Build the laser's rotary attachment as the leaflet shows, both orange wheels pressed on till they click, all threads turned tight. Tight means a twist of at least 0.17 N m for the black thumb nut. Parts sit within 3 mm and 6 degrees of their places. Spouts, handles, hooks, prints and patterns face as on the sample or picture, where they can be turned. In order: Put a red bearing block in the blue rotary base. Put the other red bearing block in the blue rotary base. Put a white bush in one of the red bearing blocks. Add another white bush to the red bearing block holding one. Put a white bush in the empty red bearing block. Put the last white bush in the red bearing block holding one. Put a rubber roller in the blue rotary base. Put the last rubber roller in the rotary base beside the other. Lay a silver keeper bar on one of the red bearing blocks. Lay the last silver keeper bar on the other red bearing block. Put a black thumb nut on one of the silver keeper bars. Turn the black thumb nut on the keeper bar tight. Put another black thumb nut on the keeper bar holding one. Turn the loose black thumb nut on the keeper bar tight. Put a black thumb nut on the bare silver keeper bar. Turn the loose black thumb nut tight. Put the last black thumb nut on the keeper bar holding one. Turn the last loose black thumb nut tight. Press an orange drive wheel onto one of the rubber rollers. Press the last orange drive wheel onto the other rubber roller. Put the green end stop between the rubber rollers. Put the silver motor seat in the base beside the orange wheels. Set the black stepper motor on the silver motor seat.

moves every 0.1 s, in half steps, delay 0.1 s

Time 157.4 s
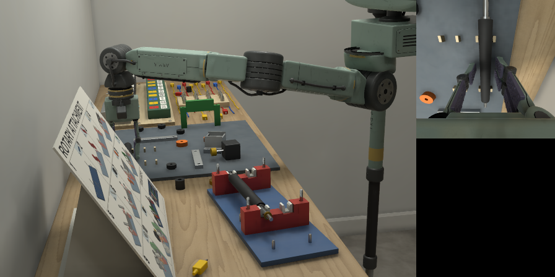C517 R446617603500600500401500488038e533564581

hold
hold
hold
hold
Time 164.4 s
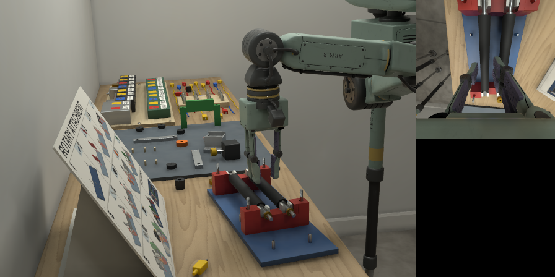C517 R525601522500600500403500476030e612556541

R456496596500506500500
R454502596e461498500
R453504597503506499500e454498502
R453506599503506499500
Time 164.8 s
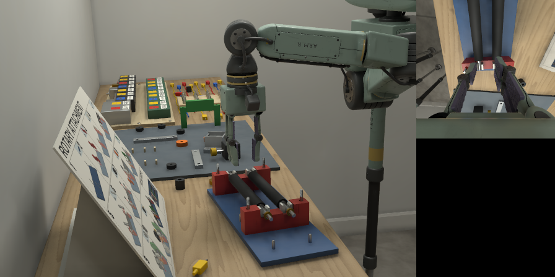C517 R516600542500600499402500479036e604554542

R453506597502506501500
R453506597502506501500
R453506597500506500500
R454506596500506500500
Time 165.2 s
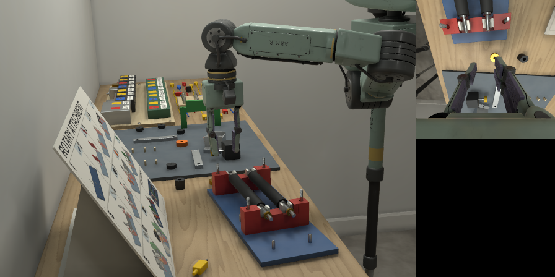C517 R506601563500600500401500484036e592551544

R453506597502506501500
R455510594502506501500e434506517
R459514589e430530511
R466516574500504500500e437534510
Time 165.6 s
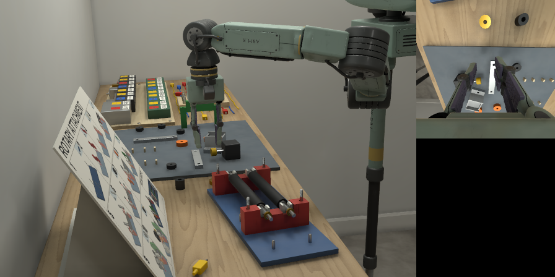C517 R497603583501600500401501488036e577553548

R473520556
R480526541501504503500
R487524525501502503500
R495514511
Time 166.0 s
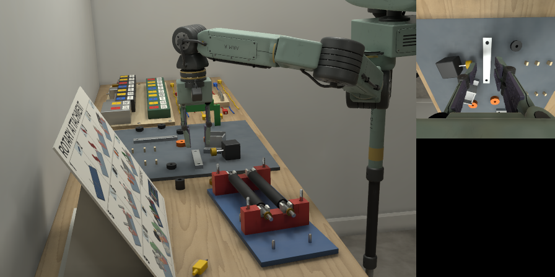C517 R492607594500600500400500490036e570556550

hold
hold
hold
R500518500
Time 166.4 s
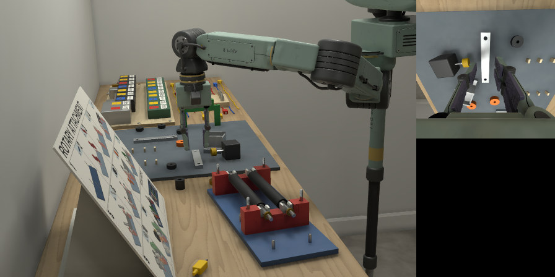C517 R491608595500600500400500490036e569556550

R500536500
R500540500
R500534500
R500520500
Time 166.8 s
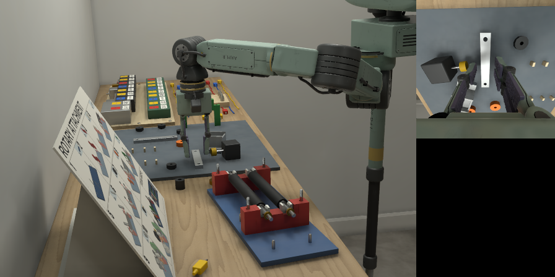C517 R491615595500600500400500490036e569559549

hold
R500500500
R500500500500500500475
hold
hold
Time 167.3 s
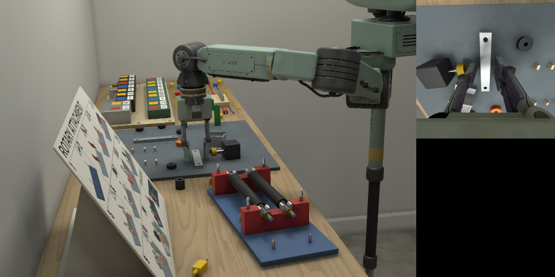C517 R491617595500600500400500490034e569560549

hold
hold
hold
hold
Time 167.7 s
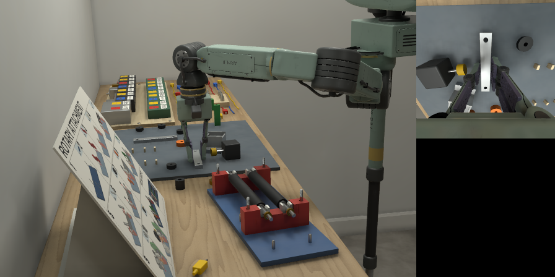C517 R491617595500600500400500490019e569560549

hold
hold
hold
R500474500
R501448498500502500500
